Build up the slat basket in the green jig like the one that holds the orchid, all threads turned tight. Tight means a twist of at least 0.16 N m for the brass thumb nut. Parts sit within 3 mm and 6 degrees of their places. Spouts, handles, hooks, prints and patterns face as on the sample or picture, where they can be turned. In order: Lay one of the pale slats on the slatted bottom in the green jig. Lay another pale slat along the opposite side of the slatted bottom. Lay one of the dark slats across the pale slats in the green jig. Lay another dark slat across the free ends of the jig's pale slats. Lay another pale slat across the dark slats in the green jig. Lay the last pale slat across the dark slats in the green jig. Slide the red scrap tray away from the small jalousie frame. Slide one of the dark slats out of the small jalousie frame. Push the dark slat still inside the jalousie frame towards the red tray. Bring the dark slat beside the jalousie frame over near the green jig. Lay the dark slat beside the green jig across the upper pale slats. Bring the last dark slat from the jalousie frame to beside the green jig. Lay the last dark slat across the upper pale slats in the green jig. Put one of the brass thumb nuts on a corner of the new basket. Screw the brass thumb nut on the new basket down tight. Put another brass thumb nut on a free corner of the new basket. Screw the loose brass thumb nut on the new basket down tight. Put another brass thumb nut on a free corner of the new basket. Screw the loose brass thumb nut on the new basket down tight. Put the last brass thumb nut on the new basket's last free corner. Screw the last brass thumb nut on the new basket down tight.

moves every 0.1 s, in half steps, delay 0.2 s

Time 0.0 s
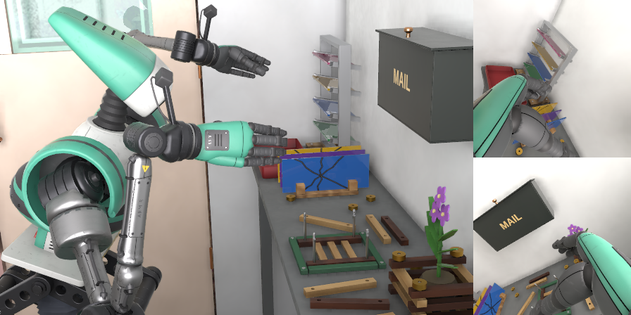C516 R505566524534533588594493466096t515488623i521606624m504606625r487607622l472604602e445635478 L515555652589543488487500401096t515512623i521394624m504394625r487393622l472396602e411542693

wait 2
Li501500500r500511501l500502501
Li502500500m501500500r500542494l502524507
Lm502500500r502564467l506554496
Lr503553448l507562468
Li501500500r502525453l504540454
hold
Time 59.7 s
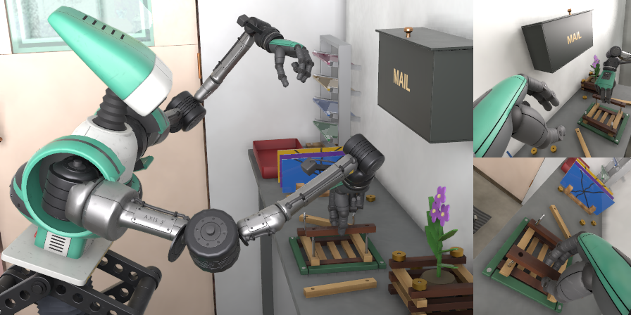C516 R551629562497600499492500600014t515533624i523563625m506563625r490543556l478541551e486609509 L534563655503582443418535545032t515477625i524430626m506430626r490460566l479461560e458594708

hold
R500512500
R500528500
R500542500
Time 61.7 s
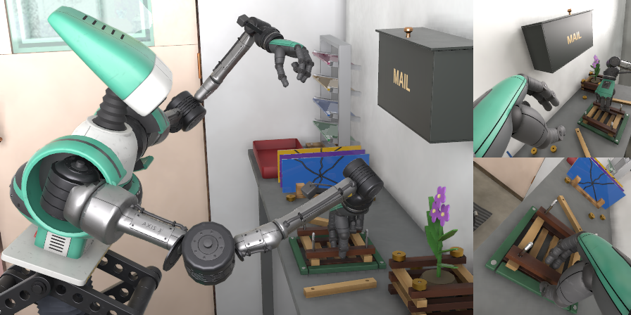C516 R551641562497600499492500600030t515525624i523569625m506570625r490541560l478539555e484615508 L534563655503582443418535545032t515477625i524430626m506430626r490460566l479461560e458594708

R491462449498492498500r500500502
R486474414498488498500r500500502e486486452
R484490398500486498500l500500502e481490448
R485504402500484498500r500500501e480496456
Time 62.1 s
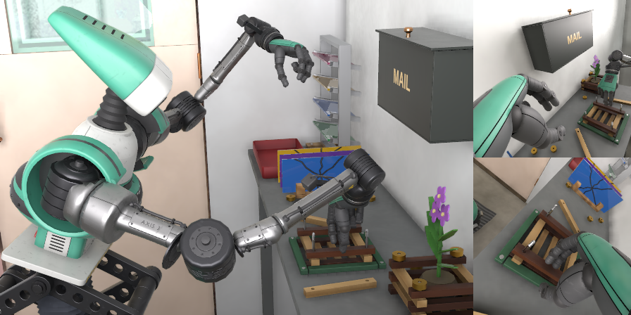C516 R549634552498600499487501599030t515524624i523570625m506570625r490541564l479539557e483612503 L534563655503582443418535545032t515477625i524430626m506430626r490460566l479461560e458594708

R489516429500488498500r500499501l500500502
R492522457500492500500
R496514482
hold
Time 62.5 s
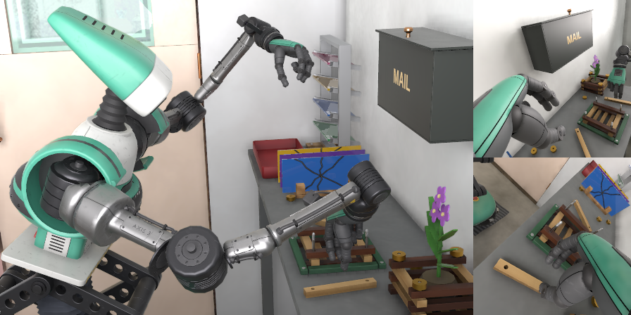C516 R547637536500600499478501598031t515524624i523570625m506570625r490540566l478539559e480612496 L534563655503582443418535545032t515477625i524430626m506430626r490460566l479461560e458594708

R500500500
hold
R500502500
R500514500
R500528500
R500540500
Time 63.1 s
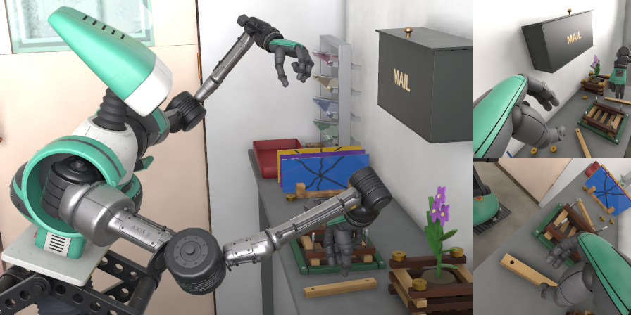C516 R547639535499600499477501597031t515524624i523570625m506570625r490540566l478539559e479613496 L534563655503582443418535545032t515477625i524430626m506430626r490460566l479461560e458594708

R500544500t500501500i501498500m500498500
R500538500i500499500m500500501
R500526500t500506500i500497500m500498500r500500499l501500499
R498514500t500502500m500498500r500500501l501500500
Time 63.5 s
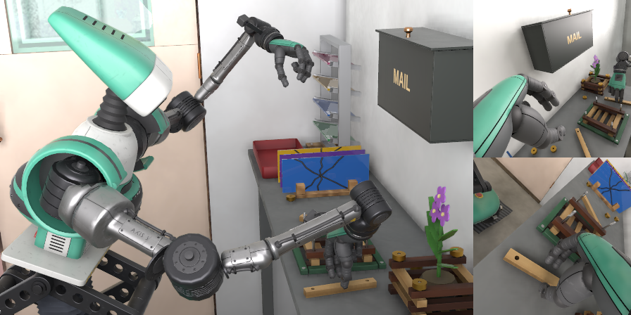C516 R547647535499600499478501597029t515524624i524569625m506569625r490540566l478539559e478616496 L534563655503582443418535545032t515477625i524430626m506430626r490460566l479461560e458594708

Rt500502500r500500499
Rt501506499i500496499m500496499r500500498l500500498
Rt501510498i500495499m500495499r500500497
Ri500494499r500500497l501500497
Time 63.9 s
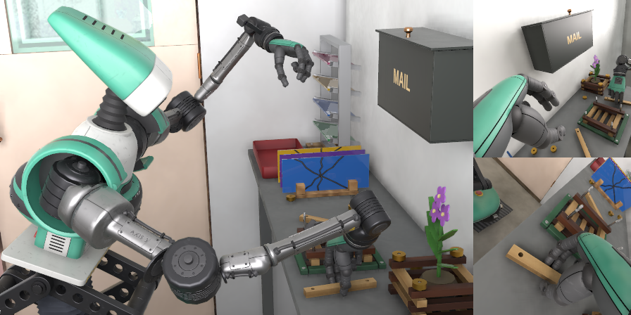C516 R547649535499600499478501597024t515527624i523567625m506567625r490540566l479539559e478617496 L534563655503582443418535545032t515477625i524430626m506430626r490460566l479461560e458594708

Rt500506498m500496499r500500497l501501497
Rt500505499i499495499m500496499r500500497
R500502498r500500497l500500498
Rr500500497l500500498
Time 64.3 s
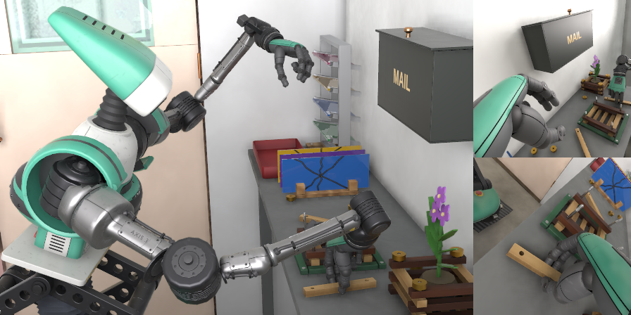C516 R547649535499600499478501597015t516534623i524564625m506563624r490540562l479540555e478617496 L534563655503582443418535545032t515477625i524430626m506430626r490460566l479461560e458594708

Rt500507498i500495499m500496499l500500498
Rr500501497l500501498
Rl500501498
R500498500
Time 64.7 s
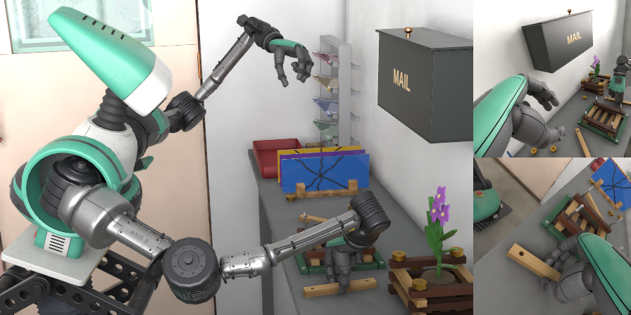C516 R547649535499600499478500597014t516533623i524562625m506562624r490540558l479540553e478617496 L534563655503582443418535545032t515477625i524430626m506430626r490460566l479461560e458594708

R500480498t500506498r499501499l500501499
R500454498t500505499i499497499m500497499
R498424502500506498500r500502499
R497410508500516500500i499497500
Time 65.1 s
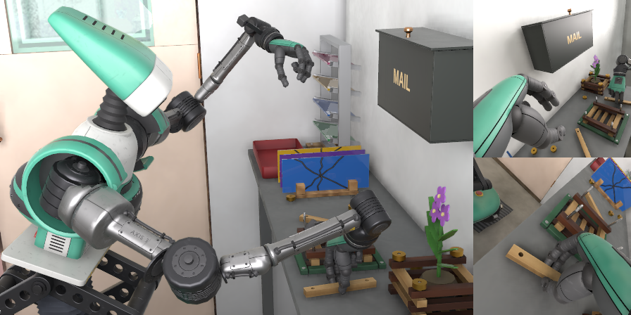C516 R547645535499600499478501597014t516533623i524562625m506562624r490541556l478541551e478616496 L534563655503582443418535545032t515477625i524430626m506430626r490460566l479461560e458594708

R495410514500534500500
R492422521500552500500e485490470
R486438537502560500500
R483454553502562500500t501506499
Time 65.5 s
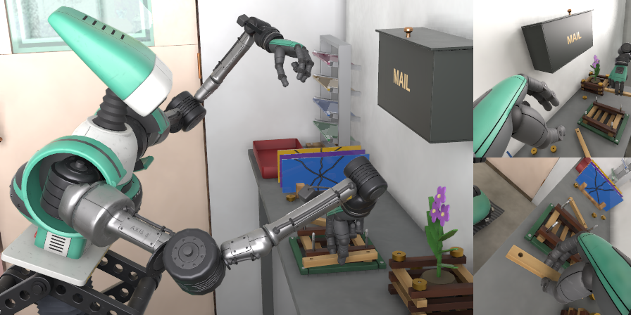C516 R546629537500600499495501600014t515533623i523562625m507562624r490543556l478542551e478612492 L534563655503582443418535545032t515477625i524430626m506430626r490460566l479461560e458594708

R488476567500562500500
R495490576500562500500
R509498575502562500500i500496499
R525498571502562500500
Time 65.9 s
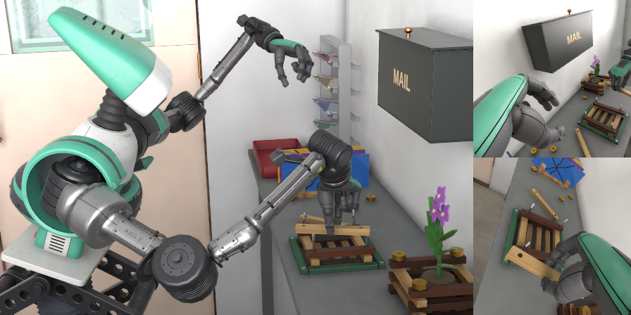C516 R544621551500600499545501589014t516533624i523562625m507562624r490543556l478542551e476614490 L534563655503582443418535545032t515477625i524430626m506430626r490460566l479461560e458594708

R540500566502562500500
R548500563500562500500
R553502557500562500500
R555504554500562498500
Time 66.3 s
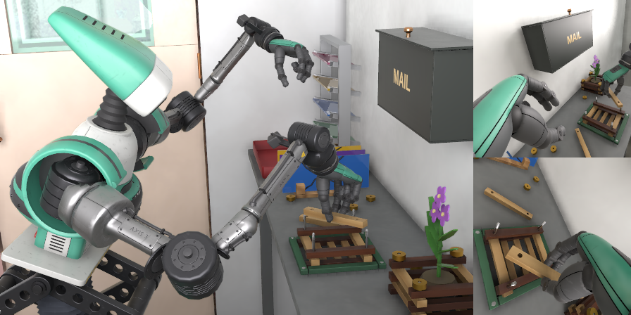C516 R550621564499600500576501565014t516533624i524562625m507562624r490543556l478542551e481613499 L534563655503582443418535545032t515477625i524430626m506430626r490460566l479461560e458594708

R554510549500562498500
R548516543500556500500
R532524527500544500500
R515526511498530498500
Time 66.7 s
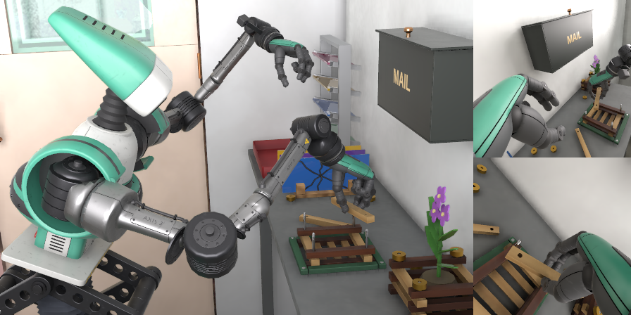C516 R561622575500600500597500526014t516533624i524562625m507562624r490543556l478542551e488609513 L534563655503582443418535545032t515477625i524430626m506430626r490460566l479461560e458594708

R504518500498516500500
R500506498500506500500
hold
R498500500
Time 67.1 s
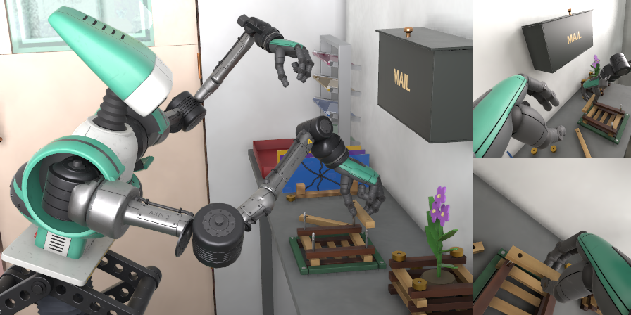C516 R565626578500600499600500507014t516533624i524562625m507562624r490543556l478542551e488610516 L534563655503582443418535545032t515477625i524430626m506430626r490460566l479461560e458594708

hold
R500502500502502502500
R500506502504506504500
R500508502
R498510502
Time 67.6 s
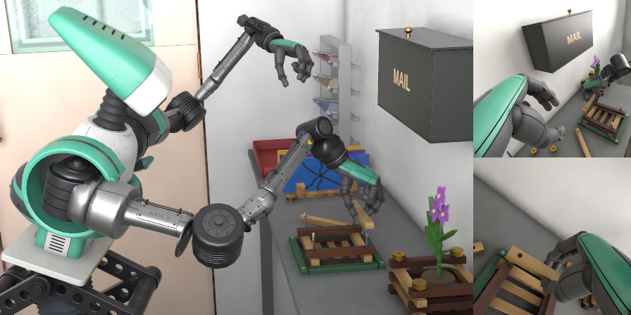C516 R565627578499600501600501506014t516533624i524562625m507562624r490543556l478542551e488610517 L534563655503582443418535545032t515477625i524430626m506430626r490460566l479461560e458594708

R498510500
R500510500
R500506500
hold
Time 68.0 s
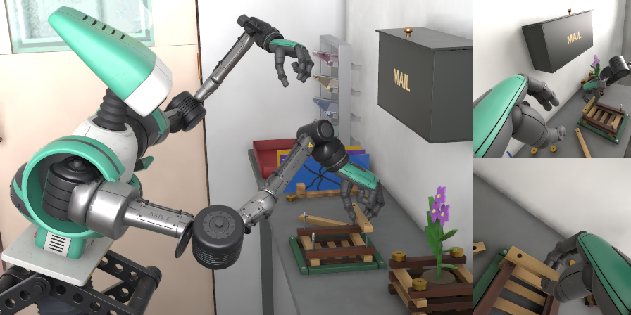C516 R564629578498600501600502505014t516533624i524562625m507562624r490543556l478542551e488611517 L534563655503582443418535545032t515477625i524430626m506430626r490460566l479461560e458594708

Rt502507498m499497500
hold
R500502498
R500516498
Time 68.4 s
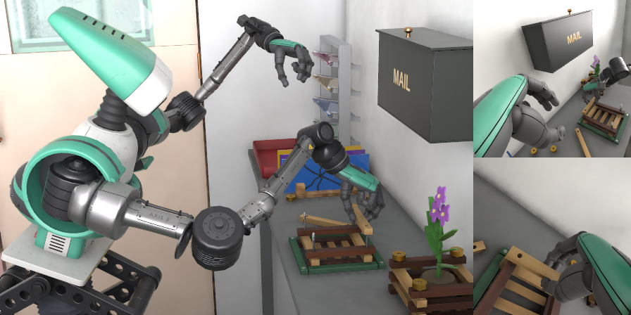C516 R564630578498600501600502505014t516533624i524562625m506562625r490543556l478542551e488612517 L534563655503582443418535545032t515477625i524430626m506430626r490460566l479461560e458594708

R498532500
R498538502e495514491
R500532500
R500526500
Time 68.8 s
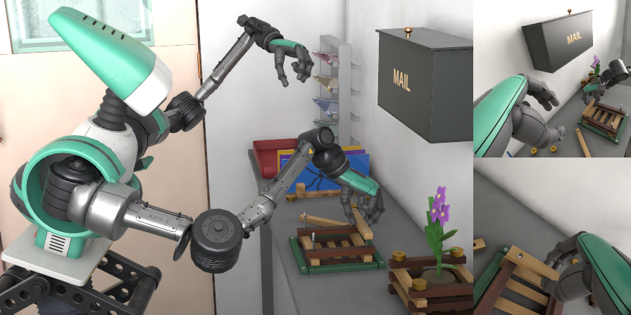C516 R564634578498600501600502505014t516533624i524562625m506562625r490543556l478542551e487614516 L534563655503582443418535545032t515477625i524430626m506430626r490460566l479461560e458594708

R500510500t500505499i500497499m500498499
Rt500502500i500499500m500499500
R498496500t500499500i500501500m500501500
Rt500499500i500502500
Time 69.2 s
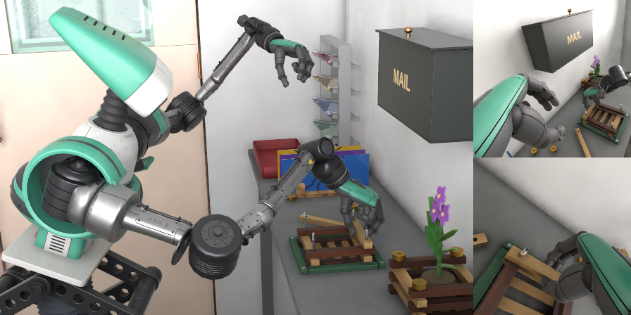C516 R564638578498600501600502505014t516533624i524562625m506563626r490543556l478542551e486615515 L534563655503582443418535545032t515477625i524430626m506430626r490460566l479461560e458594708

R500496500t500498500i500502500m500502500
Rt500498500i500503500m500503500
Rt500494500i500506500m500506500r500499501l500499501
Rt500494500i500506500r500497503l501498503
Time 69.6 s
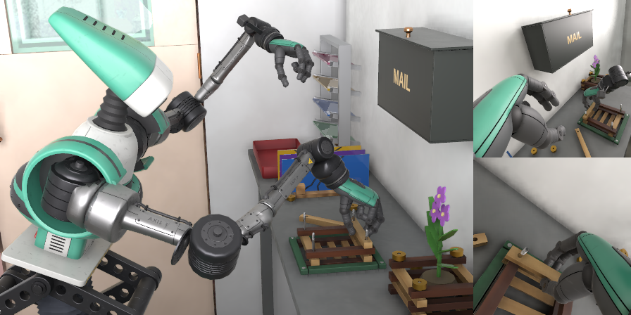C516 R564638578498600501600502505019t516530624i524564626m506565626r490543556l478542551e487615515 L534563655503582443418535545032t515477625i524430626m506430626r490460566l479461560e458594708

Rt499495500r500498506l501498505
Rt499497500r500499504
R500490500r500500503
R500472500r500500502l500500502
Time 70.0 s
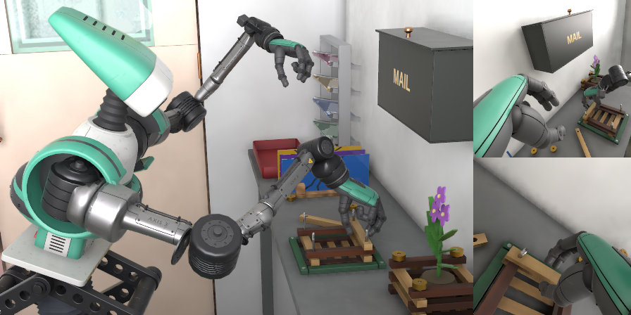C516 R564638578498600501600502505030t516525624i524570626m506570626r490540560l479539555e487615515 L534563655503582443418535545032t515477625i524430626m506430626r490460566l479461560e458594708

R497452508500494500500i500499500
R492436523500480500500r500500502l500500502
R483436547500466500500r500500502l500500502
R475456572500456500500
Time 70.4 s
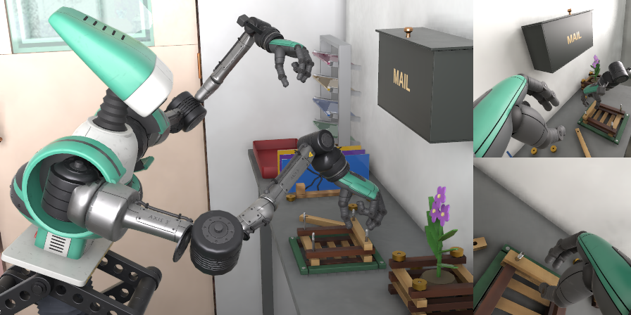C516 R564631579498600501600502508031t515524624i524570626m506570626r491540563l479539557e488611517 L534563655503582443418535545032t515477625i524430626m506430626r490460566l479461560e458594708

R471478588500452500500r500500502l500500502
R469492593500450498500
R469506591500448498500
R469524589500448498500e500502538
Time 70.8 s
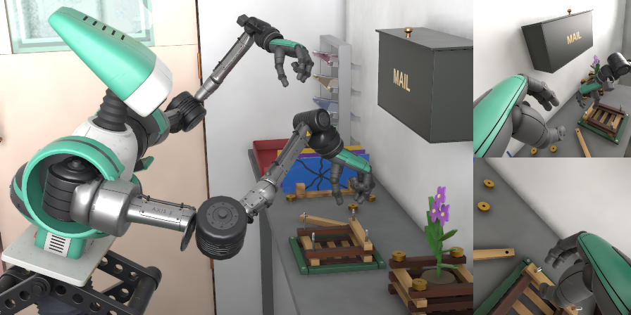C516 R559623595498600500592502539031t515524624i524569626m506570626r491540565l478539559e490608525 L534563655503582443418535545032t515477625i524430626m506430626r490460566l479461560e458594708

R472540580500450498500
R478554564502454498500e498510524
R483558547502462500500e499504510
R491546527502472500500e502494500
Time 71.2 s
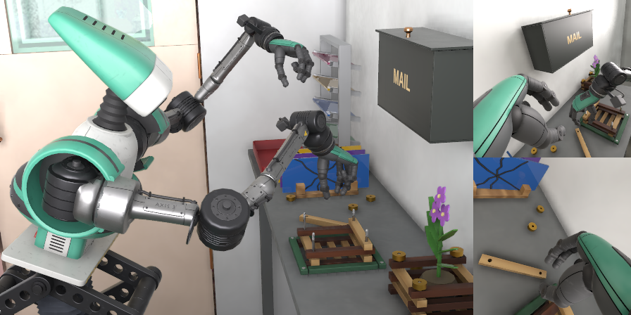C516 R553629613499600499571501571031t515524624i524569626m506570626r491540566l478539560e490609532 L534563655503582443418535545032t515477625i524430626m506430626r490460566l479461560e458594708

R495528514502482498500e502494496
R498512504
hold
hold
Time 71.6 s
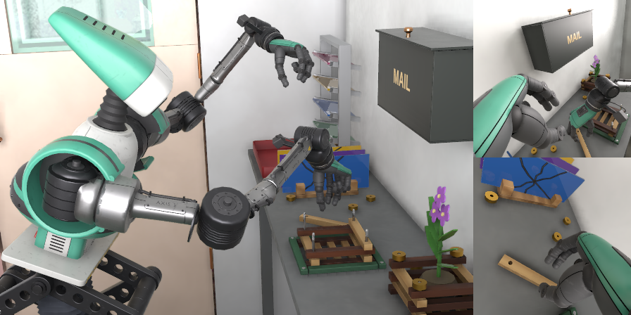C516 R551637618500600500556500583031t515524624i524569626m506570626r491540566l478539560e490608532 L534563655503582443418535545032t515477625i524430626m506430626r490460566l479461560e458594708

hold
hold
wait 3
R498512500498500500500
R498526500
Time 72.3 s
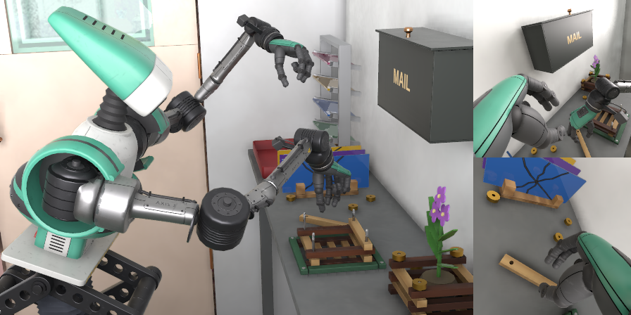C516 R551638618499600500557500582031t515524624i524569626m506570626r491540566l478539560e490608532 L534563655503582443418535545032t515477625i524430626m506430626r490460566l479461560e458594708

R500540500
R500544498500498500500t500502500i500497500m501497499
R500540498t500503500l500500499
R500526500t500508499i499496499m500495499r500500498l501500498
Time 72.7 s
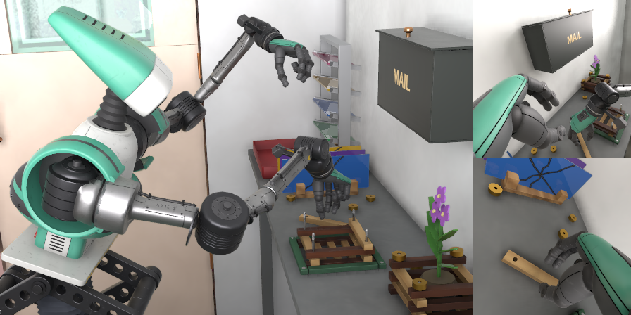C516 R551645618499600499556501583030t515524624i524569626m506570626r491540566l478539560e489612532 L534563655503582443418535545032t515477625i524430626m506430626r490460566l479461560e458594708

R498512500t499500500i500499500m499500500r499500500l501500500
R498504500t500503499i500498499m500498499l501500500
Rt500498500i500501500m500501500l500500501
Rt500501500i500498500m500498500r500500501
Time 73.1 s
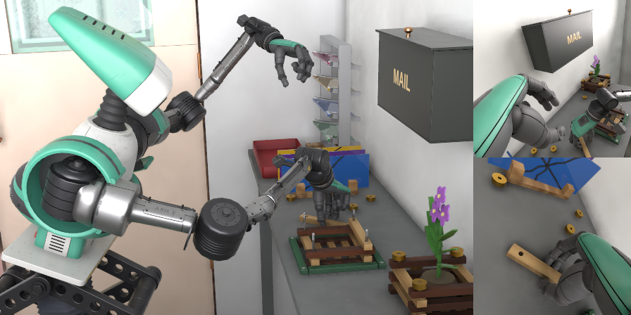C516 R551649618499600499556501583022t515528624i524565625m506566624r490540565l479539559e489614532 L534563655503582443418535545032t515477625i524430626m506430626r490460566l479461560e458594708

Rt500502501i500497501m500497501
hold
Rt500503500i500495500m500496500
Rt500504500i500493500m500495500
Rt500505500m500495500
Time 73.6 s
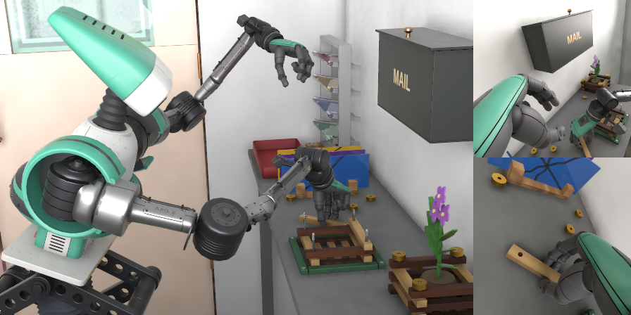C516 R551649618500600499556501583017t515530624i524562626m506562625r490540566l479539560e489613532 L534563655503582443418535545032t515477625i524430626m506430626r490460566l479461560e458594708

Rt500501500i500498499m500499500
Rt500505498i499497498m500499498r500500499l500500499
Rt501510497i499496498m500497498r500500497l500500497
Rt501513496i499494498m500495498l501500497
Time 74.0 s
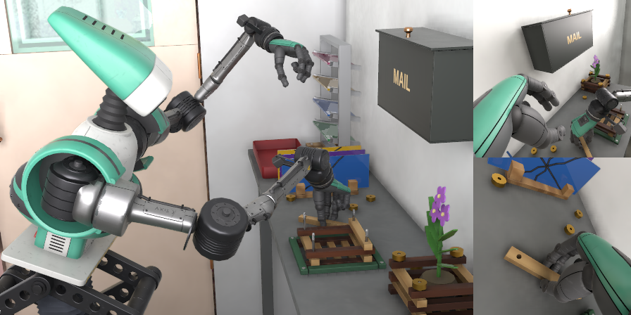C516 R551649618499600499556501583015t515530624i524560625m506561625r490540566l479539559e489613532 L534563655503582443418535545032t515477625i524430626m506430626r490460566l479461560e458594708

Rr500500497
Rr500500497l501501498
R500500500i499494498l501500498
Rr500500497l500500498
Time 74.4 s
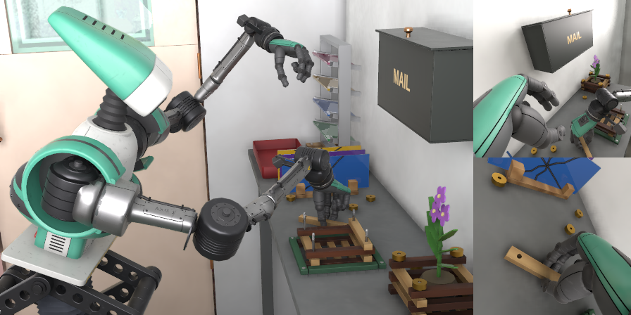C516 R551649618499600499556501583013t515532624i524560625m507561625r490540562l479540556e489614532 L534563655503582443418535545032t515477625i524430626m506430626r490460566l479461560e458594708

Rt502511497r500500497l500500498
hold
Rr500501497l500501498
R500496500
R500480500t502510497l500501498
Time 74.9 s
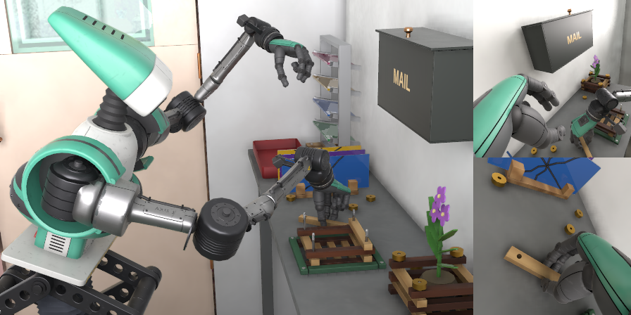C516 R551649618499600499556501583013t515532624i524560625m507561625r490540558l479540553e489614532 L534563655503582443418535545032t515477625i524430626m506430626r490460566l479461560e458594708

R500456500500502500500t501509498i499495499r500501499
R498428498500508500500l500501499
R497410492500518500500m499496499r500501499l500501499
R489408469500532500500t501508498r499501499e509460469
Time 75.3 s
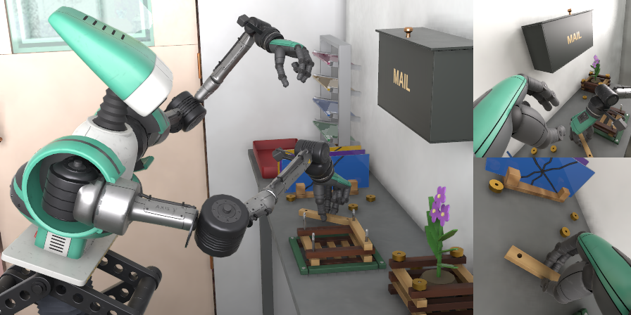C516 R551638618499600499559501581014t515531624i524560626m507560625r490541557l478541551e490610532 L534563655503582443418535545032t515477625i524430626m506430626r490460566l479461560e458594708

R477422442500544500500r499502499
R470450419498552500500
R465476404498554500500m500497498r500501500
R464494398500554500500
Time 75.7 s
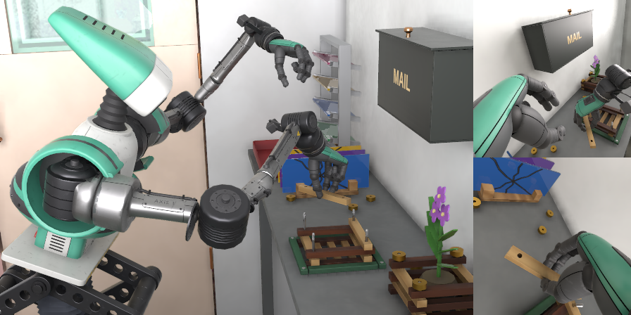C516 R546624605500600499582500557014t515531624i524560626m506560625r490543556l478542551e490604522 L534563655503582443418535545032t515477625i524430626m506430626r490460566l479461560e458594708

R462500398500552502500
R463502402498550502500
R466504410498546502500e477504442
R474510433498536502500e482502456
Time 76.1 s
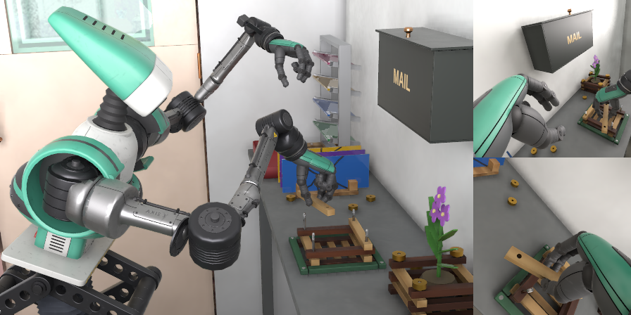C516 R539623586500600500596500527014t515531624i524560626m506561625r490543556l478542551e486607506 L534563655503582443418535545032t515477625i524430626m506430626r490460566l479461560e458594708

R484514456498524502500
R492510479498512502500
R497504494
hold
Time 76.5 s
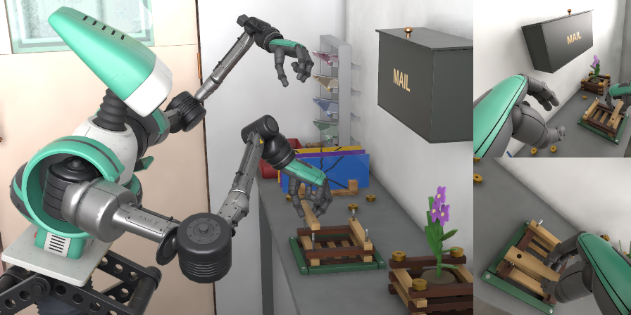C516 R536625576500600499600500508014t515531624i524560626m506561625r490543556l478542551e483608499 L534563655503582443418535545032t515477625i524430626m506430626r490460566l479461560e458594708

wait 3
R500502500502502500500
R502506500504506500500
R502510500504506500500
R502512500
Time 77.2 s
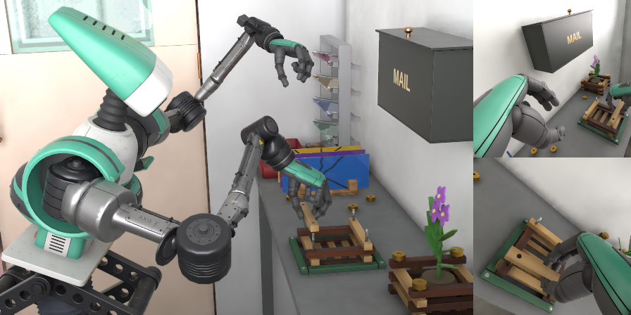C516 R535626576499600500600501507014t515531624i524560626m506561625r490543556l478542551e483609499 L534563655503582443418535545032t515477625i524430626m506430626r490460566l479461560e458594708

R500512500
R498510500
R498506500
hold
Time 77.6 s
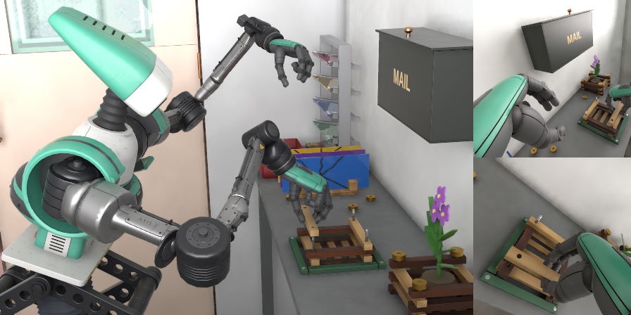C516 R536629576499600501600501505014t515531624i524560626m506561625r490543556l478542551e482610499 L534563655503582443418535545032t515477625i524430626m506430626r490460566l479461560e458594708

R500500500
R500500500
hold
R500510500
R500526500
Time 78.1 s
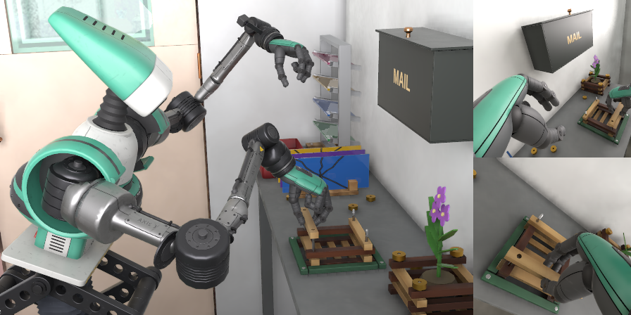C516 R536629576499600501600501505014t515531624i524560626m506561625r490543556l478542551e482611499 L534563655503582443418535545032t515477625i524430626m506430626r490460566l479461560e458594708

R500536500
R498536500
R498526500
R500516500
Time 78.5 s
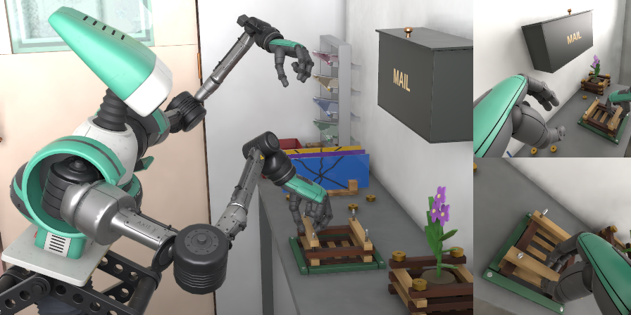C516 R536636576499600501600501505014t515531624i524560626m506561625r490543556l478542551e481614498 L534563655503582443418535545032t515477625i524430626m506430626r490460566l479461560e458594708

Rt500504499i499498499m500499500
R500500500t500501500i500499500m500499500
R498496500t500499500i500501500m500501500
Rt500498500i500502500m500502500
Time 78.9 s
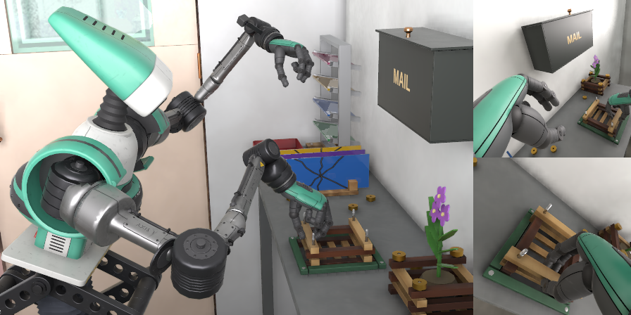C516 R536638576499600501600501505015t515531624i524560626m506561625r490543556l478542551e480615498 L534563655503582443418535545032t515477625i524430626m506430626r490460566l479461560e458594708

R500496500t500498500i500503500m500503500
Rt500497500i500503500m500503500
Rt500493500i500509500m500507500r500498503l500499503
Rt500495500r500497504
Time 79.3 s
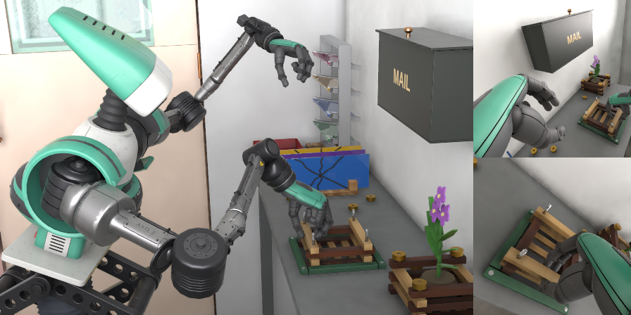C516 R536637576499600501600501505020t515528625i524563626m506564625r490543556l478542551e480614498 L534563655503582443418535545032t515477625i524430626m506430626r490460566l479461560e458594708

Rm500505500r500498507l501498506
Ri500502500l501499503
Rr500499503l500500503
R498490500500500498500r500500502l500500502e496498502 L498492500e498494500
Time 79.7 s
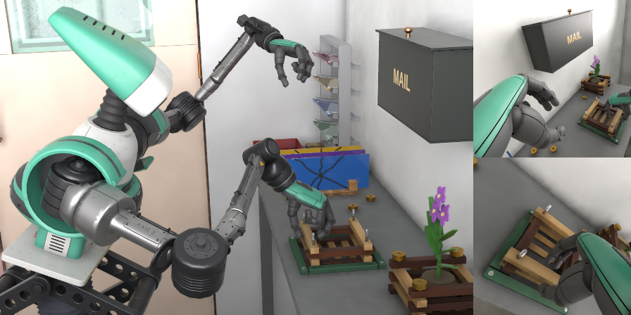C516 R536637576499600501600501505032t515523625i524571626m506570625r490540562l478540556e480614498 L534563655503582443418535545032t515477625i524430626m506430626r490460566l479461560e458594708

R498478500r500500502e489494507 L496478500500500498500e502488496
R498464500r500500502e483484512 L494464501e503478492
R498456500r500500502l501500501e479474514 L494454501e503468490
R498448500500500498500e478468516 L496448500e507460487
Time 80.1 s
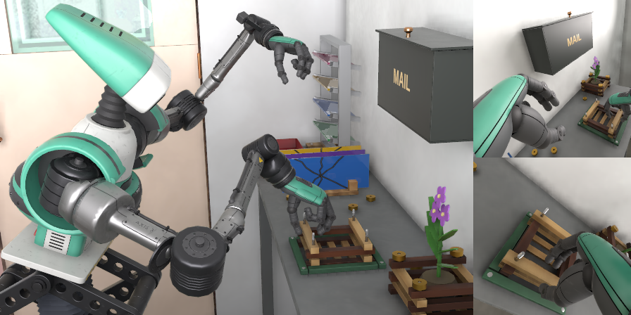C516 R536633576500600501600500505032t515523625i524571626m506570625r490540565l478540558e479613500 L533559655504582443418535545032t515477625i524430626m506430626r490460566l479461560e459592707

R498444500e480464516 L498444500500500498500e510458485
R500452498l500499501e481462514 L500452500e503460488
R500458500e481460512 L500458500e499458492
R500460500e481460510 L500460498e497458492
